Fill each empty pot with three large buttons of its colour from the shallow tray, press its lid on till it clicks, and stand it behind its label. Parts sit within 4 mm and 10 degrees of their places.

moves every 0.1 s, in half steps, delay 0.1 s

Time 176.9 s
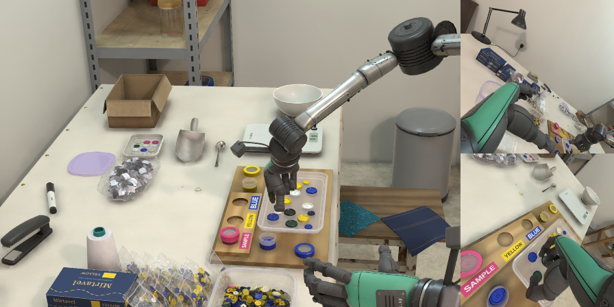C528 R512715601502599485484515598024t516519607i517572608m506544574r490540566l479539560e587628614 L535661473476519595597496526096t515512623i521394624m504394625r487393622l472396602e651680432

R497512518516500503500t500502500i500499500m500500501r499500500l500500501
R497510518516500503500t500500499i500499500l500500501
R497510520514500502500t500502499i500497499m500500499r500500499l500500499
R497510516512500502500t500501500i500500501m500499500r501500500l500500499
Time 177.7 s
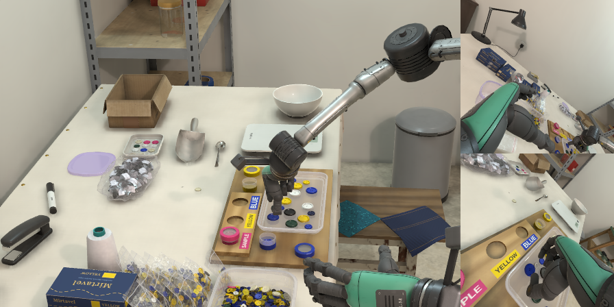C528 R511718606500600500483500599020t517522607i517571608m506543574r490540566l478539560e585631612 L535661473476519595597496526096t515512623i521394624m504394625r487393622l472396602e651680432

hold
R500502500
R500512498500496500500
R503524496500492500500
R505530497502490500500
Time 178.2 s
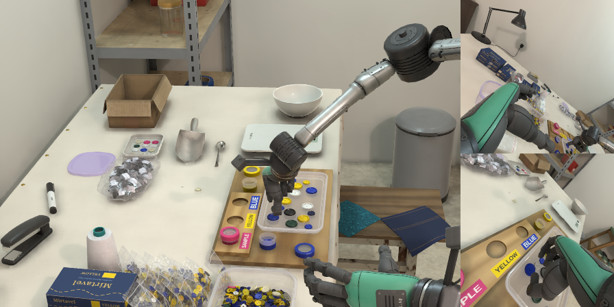C528 R511720606500600500482500598020t517523606i517571608m506543574r490540566l478539560e585631611 L535661473476519595597496526096t515512623i521394624m504394625r487393622l472396602e651680432

R502530498500488500500
R500522498500490500500
R500512500500492500500
R500506500
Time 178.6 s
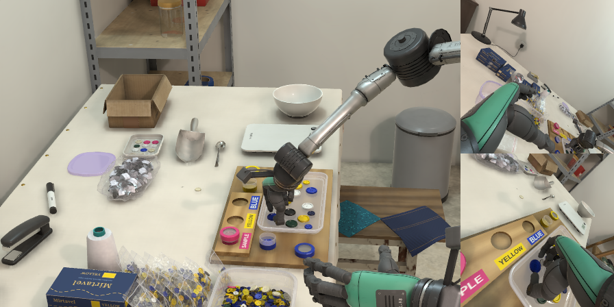C528 R511726606500600500473500596020t517523606i517571608m506544574r490540566l478539560e585633611 L535661473476519595597496526096t515512623i521394624m504394625r487393622l472396602e651680432

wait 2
Ri500501500
Ri500500501
Rt501505500i501496501
Ri500496501
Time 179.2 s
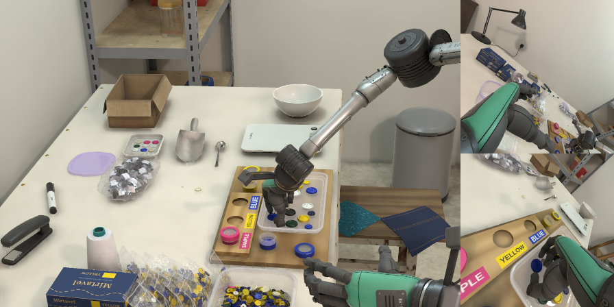C528 R511726606500600500473500596016t517525607i518569608m506543574r490540566l478539560e585633611 L535661473476519595597496526096t515512623i521394624m504394625r487393622l472396602e651680432

Ri500495500
Rt500502500i500495500
Rt500499500i500498500
Rm500500499r500500499l501500499
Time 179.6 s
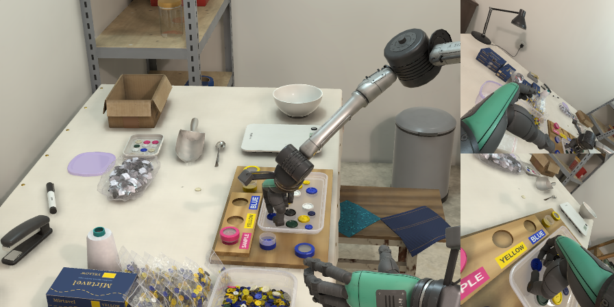C528 R511726606500600500473500596013t517526607i517565608m506543574r490540566l478539560e585633611 L535661473476519595597496526096t515512623i521394624m504394625r487393622l472396602e651680432

Rt500502499i500498499m500500497r500500497l501500497
hold
R500496500t500504499i500496499m500500497r500500497l501500497
R500488500m500500497r500500497l500500497
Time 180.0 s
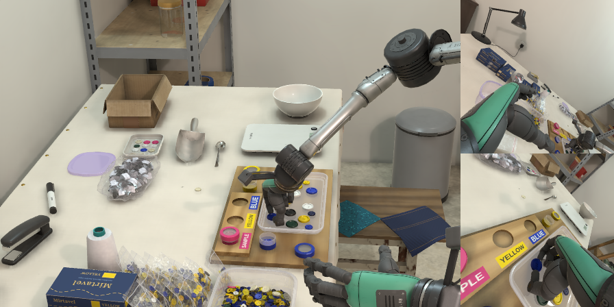C528 R511726606500600500473500596012t517527606i517565607m506544571r490540563l479539557e585633611 L535661473476519595597496526096t515512623i521394624m504394625r487393622l472396602e651680432

R500476498i501495499m500500497r500500497
R499462494m500500497r500500497l500500498
R496456477500502502500t501504498m500500497l500501498
R492458452e485482491
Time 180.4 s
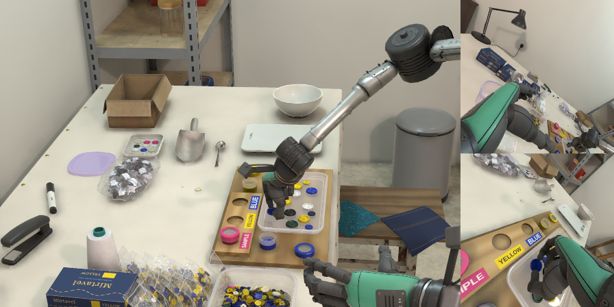C528 R511719604500600500474500596012t517527607i518565608m506544567r490540560l479539554e586630613 L535661473476519595597496526096t515512623i521394624m504394625r487393622l472396602e651680432

R492472428m500501498r500501499
R490486417
R489498421500502498500t499503498m500501498r500501499l500501499
R489500433
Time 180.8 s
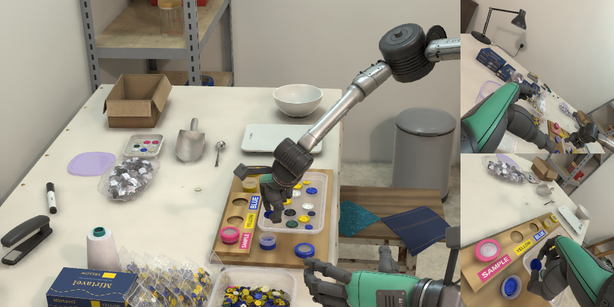C528 R509715588500600500474500597012t518527607i518565608m506545565r490541559l478540553e580630606 L535661473476519595597496526096t515512623i521394624m504394625r487393622l472396602e651680432

R493500448
R496500463t500503498r499501499
R498500477
hold
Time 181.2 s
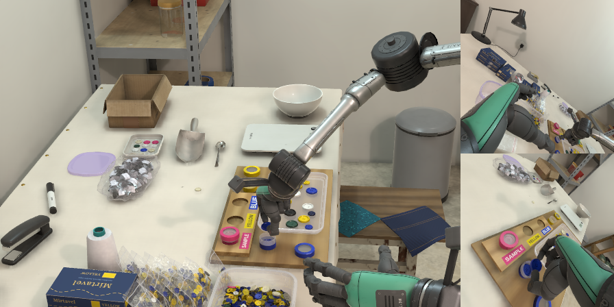C528 R508715579500600500475500597012t517527607i518565608m506545564r490542558l478541552e576632601 L535661473476519595597496526096t515512623i521394624m504394625r487393622l472396602e651680432

hold
hold
R502512502
R502524502
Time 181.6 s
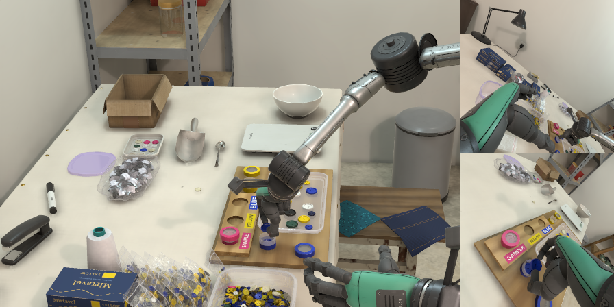C528 R507716579500600500475500597012t517527607i518565608m506545564r490542557l478541552e576632601 L535661473476519595597496526096t515512623i521394624m504394625r487393622l472396602e651680432

R502524502
R500518500
R500510500
hold
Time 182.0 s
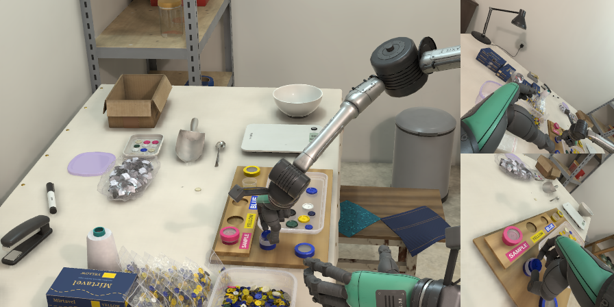C528 R508720579500600500475500597012t517527607i518565608m506545564r490542557l478541552e576634599 L535661473476519595597496526096t515512623i521394624m504394625r487393622l472396602e651680432

hold
R500500500500504500500t500502499i500497499
R500500500500506500500t500501500i500499500
Rt500499500i500501500
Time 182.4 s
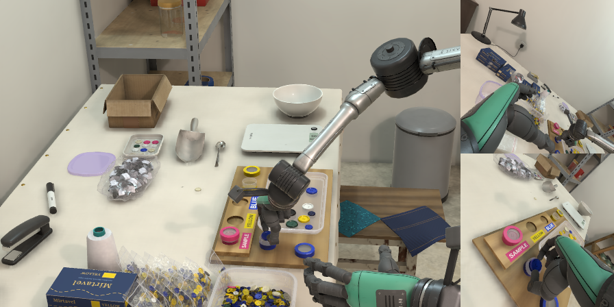C528 R508720579500600500477500597013t517527607i518565608m506545564r490542557l478541552e576634599 L535661473476519595597496526096t515512623i521394624m504394625r487393622l472396602e651680432

Rt500498500
Rt500498500i500502500
R500498500t500497500i500503500
R502488502500498500500t499496500i499507500m500500502r500500501l500500501
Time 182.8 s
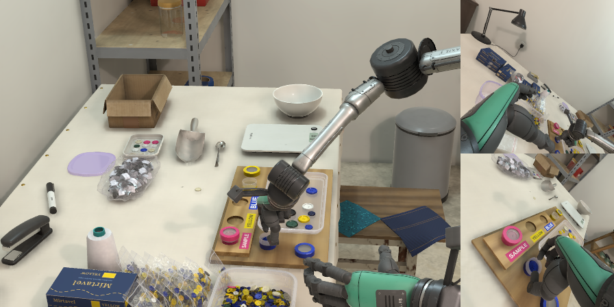C528 R508720579500600500477500597016t517525607i518567608m506545564r490542557l478541552e576634599 L535661473476519595597496526096t515512623i521394624m504394625r487393622l472396602e651680432

R503476507500496500500m500499505r500498503l500500503
R512474526i499503500m500500506r500499506l500500503
R522480548t500500499m500500506l501498505
R536492573m500499505r500500504l501498503
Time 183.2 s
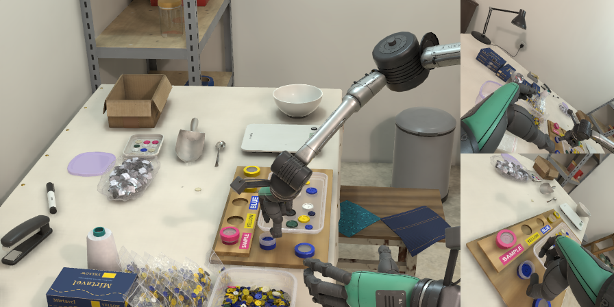C528 R510716585500600500476500597022t517522607i517572608m506544570r490540563l478541556e579631605 L535661473476519595597496525096t515512623i521394624m504394625r487393622l472396602e651680432

R544498587l500500502
R547502593500502500500r500500502l500500502
R545502593m500500501
R545500593
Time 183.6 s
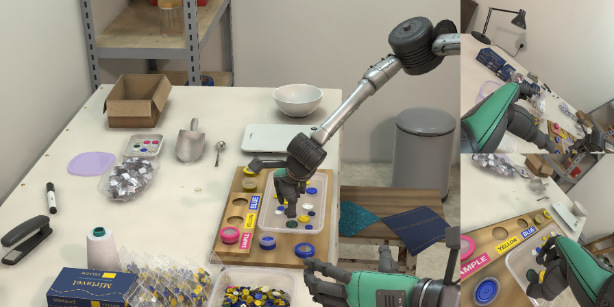C528 R520716604500600500476500597021t517522606i517572608m506543574r490540565l478540559e591627618 L535661473476519595597496525096t515512623i521394624m504394625r487393622l472396602e651680432

R547500593500502500500
R547504593
R544508589
R538512577
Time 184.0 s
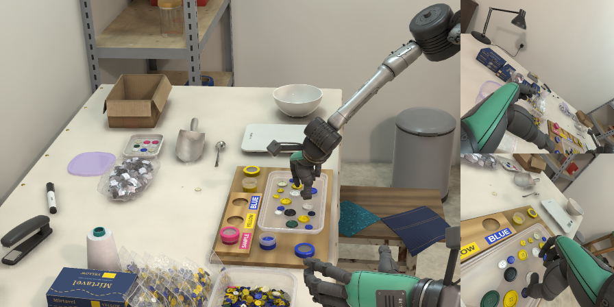C528 R530717623500600500477500597021t517522606i517572608m506543574r490540566l478539559e603624626 L535661473476519595597496525096t515512623i521394624m504394625r487393622l472396602e651680432

R532514564500502500500
R524514547
R517510531
R508506515
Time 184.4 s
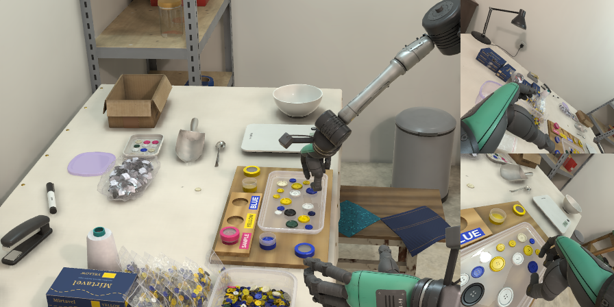C528 R535720634500600500478500598021t517522606i517572608m506543574r490540566l478539559e609623629 L535661473476519595597496526096t515512623i521394624m504394625r487393622l472396602e651680432

hold
hold
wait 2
R498508498
R499518496
